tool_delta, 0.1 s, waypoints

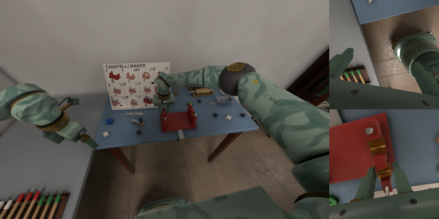R -4 502 434, 0 100 0, -99 0 -13, 32. L -317 393 189, 1 100 1, 95 -1 -32, 110. Base. Camera 586, 0 74 67, 100 0 0

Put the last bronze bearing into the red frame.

R500500432499500500500 L500500500500500499500
